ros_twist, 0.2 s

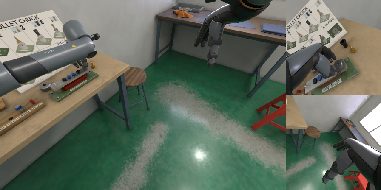R 498 -161 270, 0 0 -100, 100 0 0, 96, tips 17 -13 122, 29 106 123, 6 107 125, -18 107 121. L 673 366 80, 1 0 -100, -52 -85 0, 35, tips 19 -19 124, 26 -71 125, 6 -70 125, -13 -40 67. Base. Camera 130 4 454, 69 5 -73, 7 -100 0

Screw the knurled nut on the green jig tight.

right_twist: {linear: {x: -0.001, y: 0.005, z: -0.002}, angular: {x: 0.00, y: 0.00, z: 0.00}}
right_gripper: {position: 0.096}
right_thumb: {thumb_x: 0.000, thumb_y: 0.000, thumb_z: 0.000}
right_index: {index_x: 0.000, index_y: 0.000, index_z: 0.000}
right_middle: {middle_x: 0.000, middle_y: 0.000, middle_z: 0.000}
right_ring: {ring_x: 0.000, ring_y: 0.000, ring_z: 0.000}
left_twist: {linear: {x: -0.024, y: -0.110, z: -0.003}, angular: {x: 0.00, y: 0.00, z: 0.00}}
left_gripper: {position: 0.031}
left_thumb: {thumb_x: -0.003, thumb_y: -0.007, thumb_z: -0.002}
left_index: {index_x: 0.000, index_y: 0.000, index_z: 0.000}
left_middle: {middle_x: 0.000, middle_y: 0.000, middle_z: 0.000}
left_ring: {ring_x: 0.000, ring_y: 0.000, ring_z: 0.000}
cmd_vel: {linear: {x: -0.001, y: 0.000}, angular: {z: 0.02}}
